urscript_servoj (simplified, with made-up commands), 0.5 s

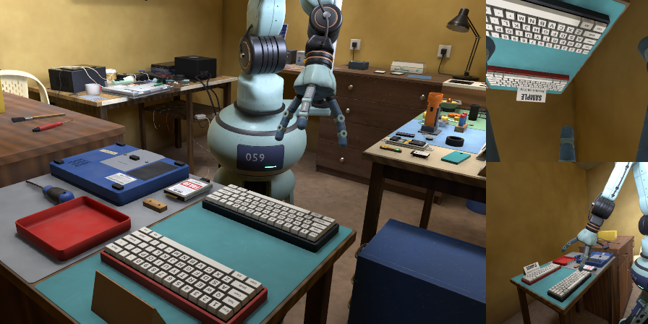R joints -20 4 135 -66 23 42, 409 64 1010, 47 -17 -87, 73 63 27, 142, tips 0 -82 146, 71 41 147, -71 41 147. Torso joints 286. Base. Camera 1238 -121 1257, -93 5 -35, 5 100 3
servoj([-0.3428, 0.0673, 2.3611, -1.1496, 0.3962, 0.7246])
rq_move(0)
set_thumb([0.000, -0.082, 0.146])
set_index([0.071, 0.041, 0.147])
set_middle([-0.071, 0.041, 0.147])
set_torso([0.286])
set_base([0.000, 0.000, 0.0000])

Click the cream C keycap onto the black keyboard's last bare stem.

halt
